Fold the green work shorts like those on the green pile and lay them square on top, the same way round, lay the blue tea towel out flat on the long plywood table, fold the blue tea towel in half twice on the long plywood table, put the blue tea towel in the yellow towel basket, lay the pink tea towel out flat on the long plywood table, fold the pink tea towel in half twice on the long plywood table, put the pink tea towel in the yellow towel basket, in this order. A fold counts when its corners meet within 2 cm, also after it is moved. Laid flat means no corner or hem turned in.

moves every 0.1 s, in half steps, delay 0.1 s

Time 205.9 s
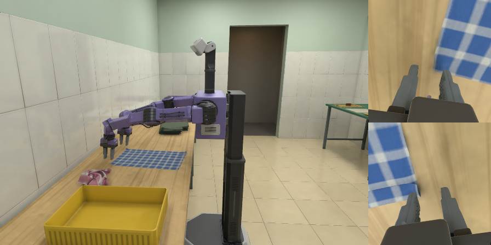C513 R386638665487599502402487515033e469566697 L379638599488599502598512485033e455561557

hold
hold
hold
hold
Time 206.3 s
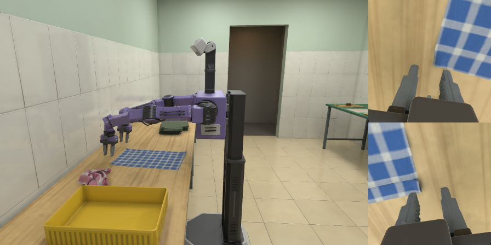C513 R387635665488599502402487515033e469564697 L379635599489599502598511485033e455560556

hold
L502498500500502502500
L506498501500506500500
R500500500500502500500 L510496502500510500500
L513496504500514500500
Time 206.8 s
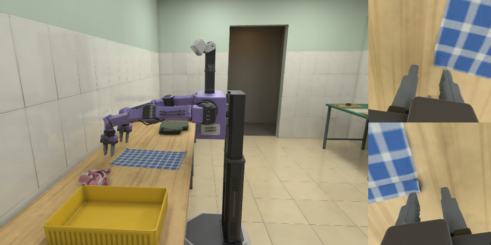C513 R387634665488599502402487515033e469564697 L379634599488599502598512483033e455559555

R500500498500504500500 L519494507500516500500
L523494508498520500500
R502500498500504498500 L527492509498524500500e498490473
R502500500500506498500 L531490511498530500500
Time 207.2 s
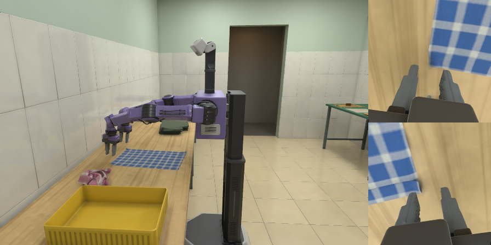C513 R387634665488599502402488517033e469564697 L382633600489599502596512474033e454557553

R502502500 L534490512498532500500
R502502500498506500500 L538488515498536498500
R502502500498506500500 L542488515498540498500
R502500500498508500500 L546488516496546497500
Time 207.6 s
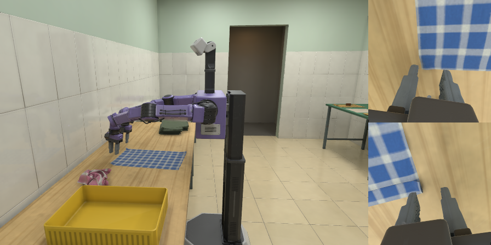C513 R387635665489599502403488520033e469564696 L387632602489599503590511458033e454555548

R502502498500508498500 L550488517496548499500
R502500498500510498500 L552488519496550499500
R503502496500510498500 L555488520496552497500e504490474
R502500498498510500500 L555488520496554497500e504494474
